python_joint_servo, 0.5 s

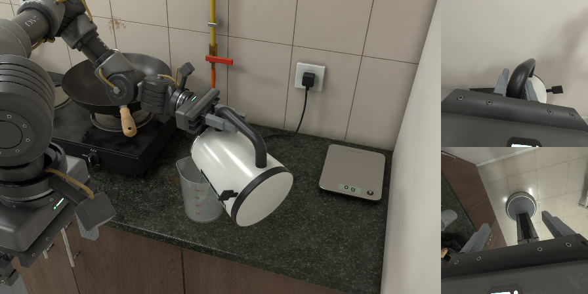R joints 152 -7 -122 108 -30 47 -147, 387 31 471, 0 0 -100, 0 -100 0, 110. L joints 90 108 -135 116 39 10 -114, 429 562 336, 98 -20 -1, -20 -97 -10, 25. Torso joints 892. Camera 665 -226 893, -26 75 -60, 94 33 0
right.servo_j([2.653, -0.118, -2.136, 1.886, -0.521, 0.816, -2.569])
right.gripper.move(0.110)
left.servo_j([1.570, 1.878, -2.365, 2.019, 0.672, 0.173, -1.996])
left.gripper.move(0.025)
torso.move(0.892)

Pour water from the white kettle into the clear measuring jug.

right.servo_j([2.655, -0.114, -2.135, 1.893, -0.521, 0.812, -2.567])
left.servo_j([1.591, 1.876, -2.413, 2.014, 0.739, 0.190, -1.983])
left.gripper.move(0.000)
